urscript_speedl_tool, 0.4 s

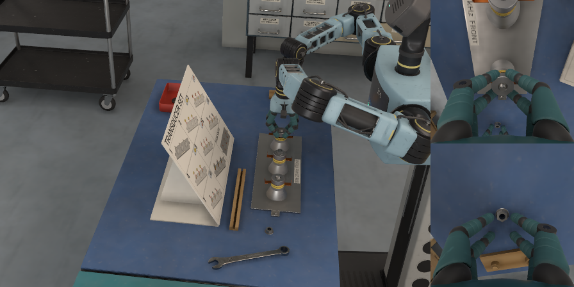R 276 1145 1850, 0 100 0, -94 1 33, 26, tips 19 -21 131, 19 21 131, -19 21 131, -19 -21 131. L 228 1096 1622, 0 100 0, -99 0 13, 8, tips 20 12 129, 19 -12 129, -19 -15 130, -19 15 130. Base. Camera 1164, 1 58 82, 100 -2 0

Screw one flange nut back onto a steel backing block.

speedl(in_tool([0.000, 0.000, 0.000, 0.00, 0.00, 0.00]), a=5) # right
rq_move(206) # right
set_thumb([0.000, 0.012, 0.000]) # right
set_index([0.000, -0.013, 0.000]) # right
set_middle([0.000, -0.008, 0.000]) # right
set_ring([0.000, 0.008, 0.000]) # right
speedl(in_tool([0.000, 0.000, 0.000, 0.00, 0.00, 0.00]), a=5) # left
rq_move(254) # left
set_thumb([0.000, 0.000, 0.000]) # left
set_index([0.000, 0.000, 0.000]) # left
set_middle([0.000, 0.000, 0.000]) # left
set_ring([0.000, 0.000, 0.000]) # left
set_base([0.000, 0.000, 0.000])
